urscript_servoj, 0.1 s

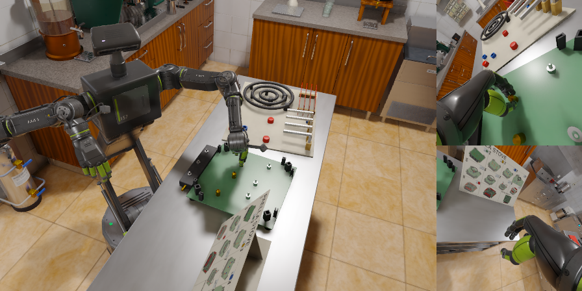R joints 133 67 -101 115 89 -84 48, 440 -288 1165, 0 0 -100, 100 0 0, 28, tips 16 25 124, 24 69 125, 7 69 125, -10 41 66, -22 39 60. L joints 103 25 -120 69 101 -109 164, 516 276 951, 0 0 -100, 60 -80 0, 12, tips 15 -31 124, 24 -57 125, 6 -59 125, -10 -40 66, -21 -39 59. Torso joints 409. Base. Camera 1245 -494 1948, -57 49 -65, 63 77 3
servoj([2.3147, 1.1746, -1.7597, 2.0102, 1.5613, -1.4672, 0.8366]) # right
rq_move(180) # right
set_thumb([0.016, 0.025, 0.124]) # right
set_index([0.024, 0.069, 0.125]) # right
set_middle([0.007, 0.069, 0.125]) # right
set_ring([-0.010, 0.041, 0.066]) # right
set_little([-0.022, 0.039, 0.060]) # right
servoj([1.8062, 0.4413, -2.0901, 1.1977, 1.7601, -1.8987, 2.8624]) # left
rq_move(224) # left
set_thumb([0.015, -0.031, 0.124]) # left
set_index([0.024, -0.057, 0.125]) # left
set_middle([0.006, -0.059, 0.125]) # left
set_ring([-0.010, -0.040, 0.066]) # left
set_little([-0.021, -0.039, 0.059]) # left
set_torso([0.409])
set_base([0.000, 0.000, 0.0000])

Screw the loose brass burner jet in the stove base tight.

rq_move(181) # right
set_middle([0.006, 0.069, 0.125]) # right
set_little([-0.021, 0.039, 0.060]) # right
servoj([1.8063, 0.4414, -2.0899, 1.1989, 1.7604, -1.8988, 2.8632]) # left
rq_move(255) # left
set_thumb([0.016, -0.046, 0.120]) # left
set_index([0.022, -0.050, 0.123]) # left
set_middle([0.006, -0.053, 0.122]) # left
set_ring([-0.010, -0.040, 0.063]) # left
set_little([-0.020, -0.039, 0.056]) # left
set_base([0.000, 0.000, 0.0001])
